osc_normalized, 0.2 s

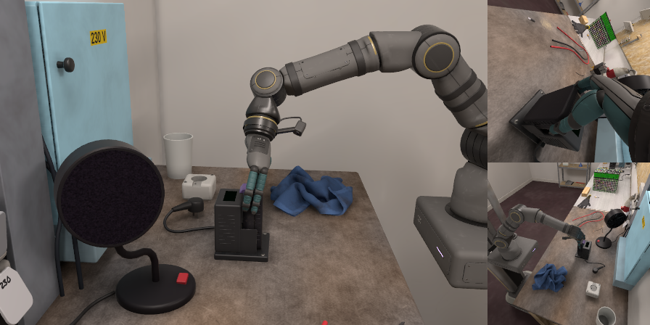R 551 180 107, 17 -1 -99, 1 100 -1, 67, tips 10 -1 105, 18 79 107, 2 78 105. Camera 506 999 447, 7 -95 -31, -100 -8 1

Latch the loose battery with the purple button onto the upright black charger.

[0.000, -0.002, 0.078, 0.000, 0.000, 0.000, -0.30, 0.000, 0.000, 0.000, 0.000, 0.000, 0.000, 0.000, 0.000, 0.000]
